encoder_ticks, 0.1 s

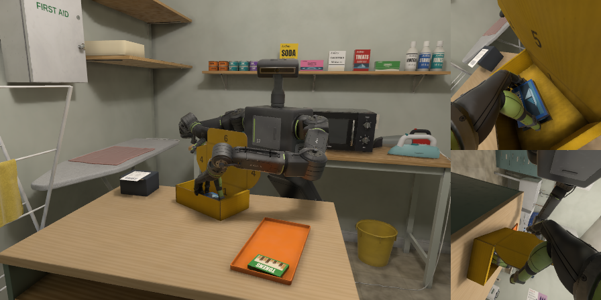R joints 55 65 -47 130 118 -47 -106, 381 -84 163, 64 60 -48, -69 72 -2, 96, tips 15 -17 120, 21 107 124, 4 112 123, -12 112 119, -28 109 99. L joints 74 30 -70 75 109 -80 -51, 492 76 35, -17 -2 -99, 8 100 -3, 94, tips 14 12 123, 21 -99 126, 4 -96 125, -12 -96 121, -28 -94 108. Torso joints 365. Base. Camera 1188 862 445, -68 -70 -21, -72 69 1
2670,2786,1517,3525,3387,1510,838,96,15,-17,120,21,107,124,4,112,123,-12,112,119,-28,109,99,2888,2390,1253,2905,3290,1136,1473,94,14,12,123,21,-99,126,4,-96,125,-12,-96,121,-28,-94,108,365,0,0,2048

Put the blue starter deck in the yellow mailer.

2670,2786,1517,3525,3387,1510,838,96,15,-17,120,21,112,121,4,112,123,-12,112,119,-28,109,99,2888,2391,1253,2906,3290,1136,1474,79,14,-1,126,21,-96,127,5,-91,125,-12,-93,122,-28,-94,108,365,0,0,2048
